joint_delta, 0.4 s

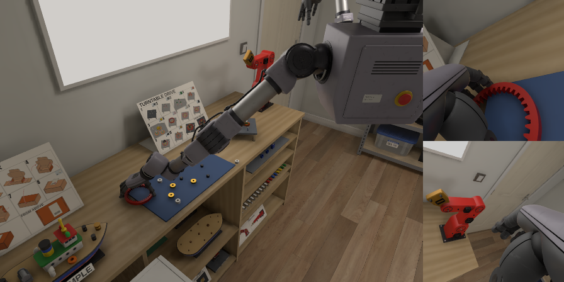R joints 78 -23 73 161 115 -173, 622 38 644, 0 0 -100, 100 0 0, 96, tips 15 -12 123, 26 105 124, 5 106 125, -16 106 122, -40 102 103. L joints -26 48 46 14 -20 88, 114 806 17, 0 1 -100, -18 -98 -1, 96, tips 15 23 119, 27 -112 121, 5 -113 121, -16 -109 120, -40 -105 101. Torso joints 762. Base. Camera -810 491 891, 84 -1 -54, -1 -100 0

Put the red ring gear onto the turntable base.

L398551612483466608500t500484504i499513506m500510504r501505501l501506504 B500500500
